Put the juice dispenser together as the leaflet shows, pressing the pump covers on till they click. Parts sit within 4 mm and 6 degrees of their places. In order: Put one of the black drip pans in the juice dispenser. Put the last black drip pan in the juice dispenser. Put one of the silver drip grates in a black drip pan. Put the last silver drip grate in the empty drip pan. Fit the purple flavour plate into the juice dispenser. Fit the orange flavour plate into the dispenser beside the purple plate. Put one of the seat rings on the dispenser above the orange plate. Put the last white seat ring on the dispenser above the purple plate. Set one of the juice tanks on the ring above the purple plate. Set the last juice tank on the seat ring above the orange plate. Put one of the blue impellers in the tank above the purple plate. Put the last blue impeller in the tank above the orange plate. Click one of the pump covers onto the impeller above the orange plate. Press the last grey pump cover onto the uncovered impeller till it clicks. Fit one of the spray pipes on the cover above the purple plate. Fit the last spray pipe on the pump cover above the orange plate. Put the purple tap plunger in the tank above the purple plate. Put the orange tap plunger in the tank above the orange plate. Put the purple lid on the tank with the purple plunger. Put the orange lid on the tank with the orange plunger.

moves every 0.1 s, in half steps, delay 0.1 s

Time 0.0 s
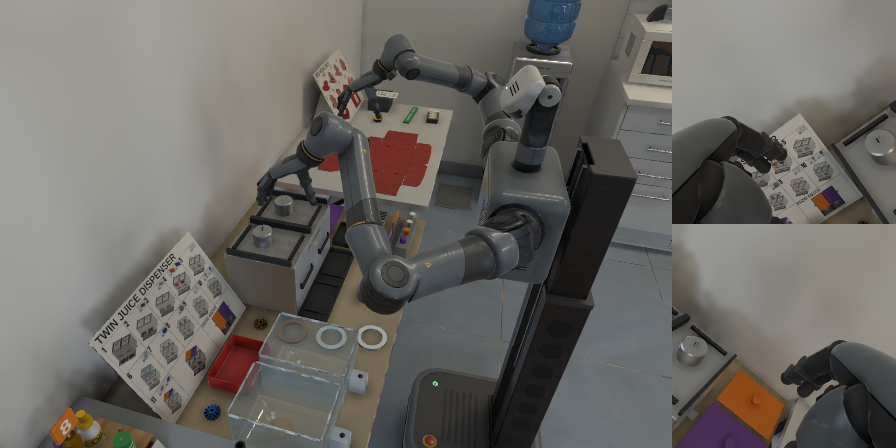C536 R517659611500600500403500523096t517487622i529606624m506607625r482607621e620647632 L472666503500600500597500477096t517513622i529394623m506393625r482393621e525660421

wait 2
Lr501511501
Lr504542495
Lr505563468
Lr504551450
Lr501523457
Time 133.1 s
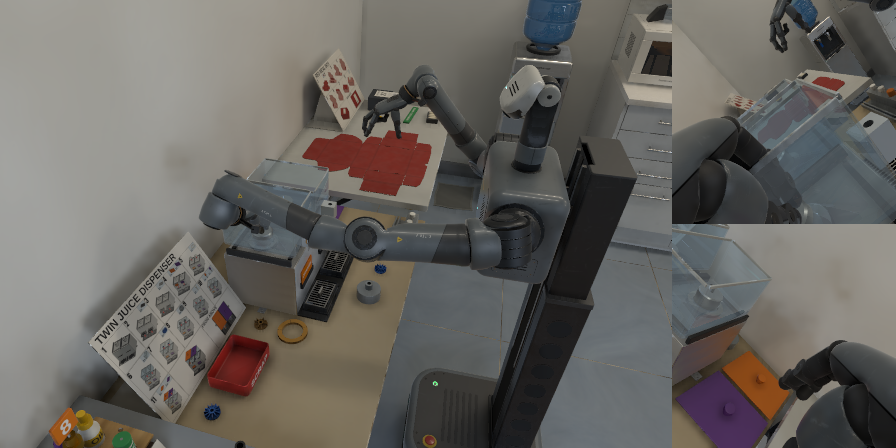C536 R538686633491600500401491506094t517491623i528600625m506603625r487540566e626705621 L450705523512595530467532411000t517461623i524447624m506448624r487447620e517667463

L502518500
L502508500
L502500498
hold
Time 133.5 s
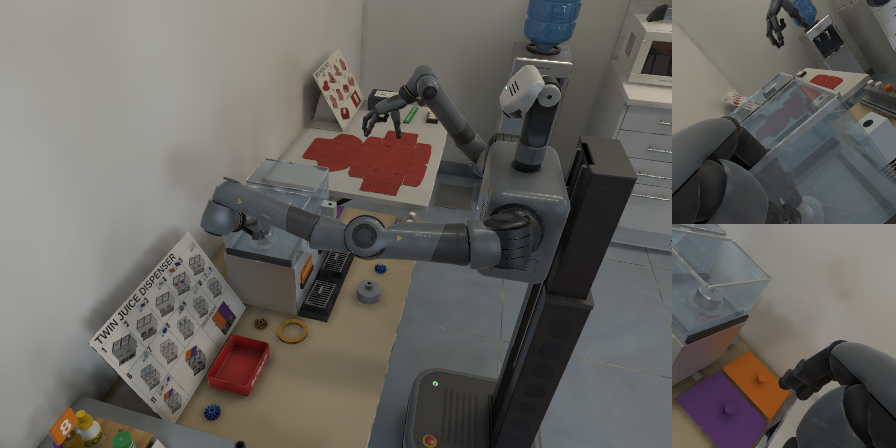C536 R538686633491600500401491506094t517491623i528600625m506603625r487540566e626705621 L450708523512595530467532411000t517461623i524447624m506448624r487447620e517667465

hold
L500500500500500500500t505471486i499518491m500514491
Lt502490497i499506498m500505498r500501500
L502498498t500501500i500499500m500499500r500499500
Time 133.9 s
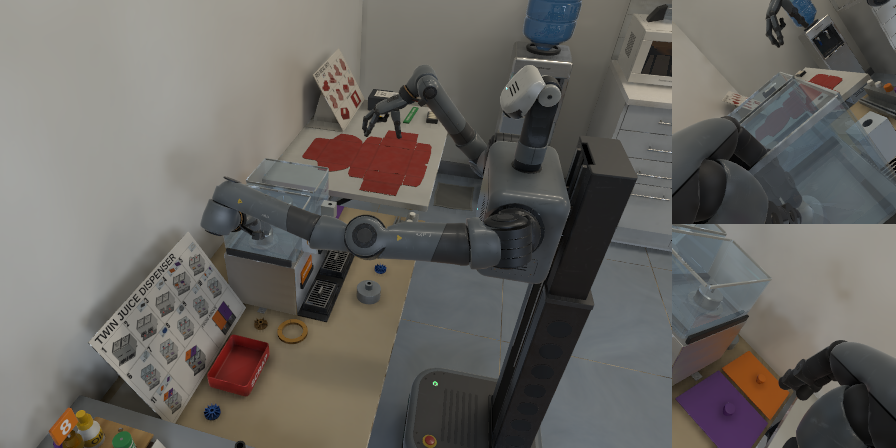C536 R538686633491600500401491506094t517491623i528600625m506603625r487540566e626705621 L450708523512595529467532411000t517461623i524447624m506448625r487447620e517667466

Lt500501500i500499500r500498500
L500500498t500501499i500498499m500498499r500498500
Lt500502499i500498499m500498499r500497500
Lt500505500i501495500m500493500r499494500
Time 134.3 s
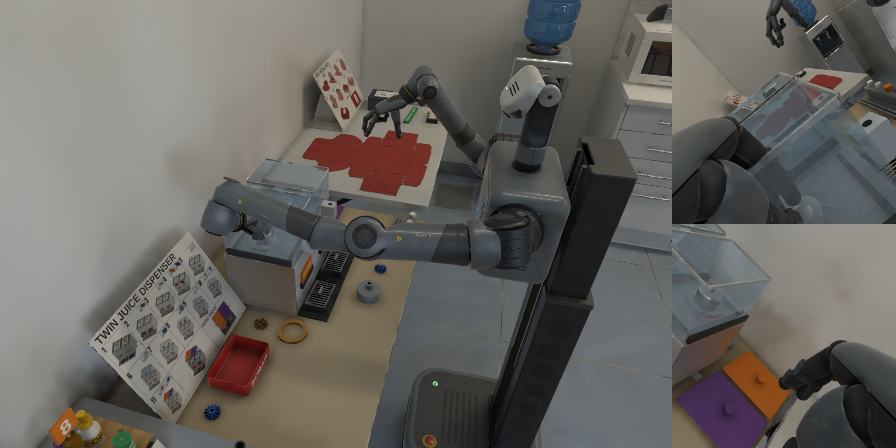C536 R538686633491600500401491506094t517491623i528600625m506603625r487540566e626705621 L450708523512595530467532411002t517463623i524444624m506446625r487445620e517667465

Lt500510501i501489501m500488500r499490500
Lt500508501i501491501m500490500r499491500
Li500495500
Rt500501500i500501499m500499500 Lt500501500i500499500
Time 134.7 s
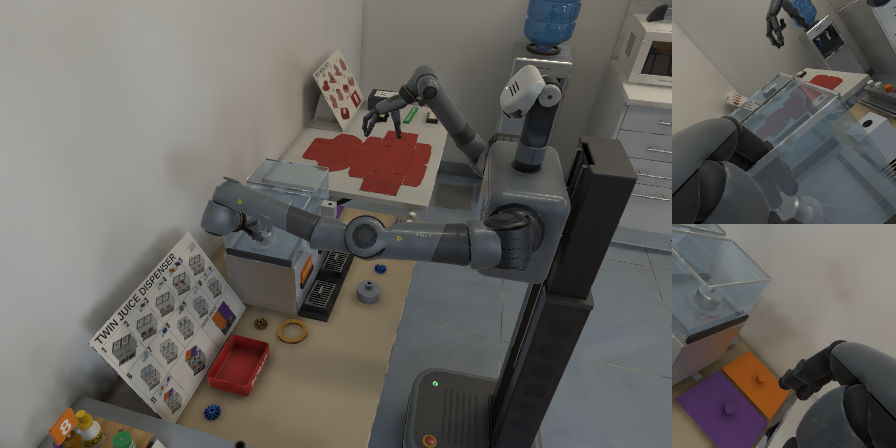C536 R538686633491600500401491506094t517491623i528600625m506603625r487540566e626705621 L450708523512595530467532411021t517472623i525434624m506435624r486435620e517667465

R493512493t500506500i500496499m500494500 L500488500
R484528486t500511500i499491499m500488500 L500470500
R472548478500498498500m500488500 L502450500
R463566467t500506499i499492499m500488500 L502434500
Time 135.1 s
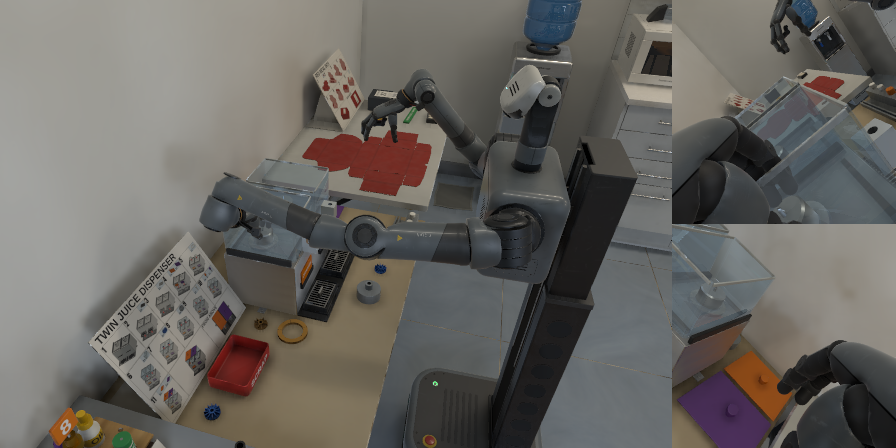C536 R536690631492600500401492505077t517500625i528592625m506594625r487540566e626706620 L450704523512595530467532411022t517472623i525434624m506434624r486434620e517666464

R458578462500498498500t500505499i499490500m500489500 L500424498e499460492
R455584458t500510500i499495500m500495500 L501420494500498500500
R462584459t500505500i500495500m500496500 L504428473500494500500
R469580456500498500500t500504500 L507440450500490500500
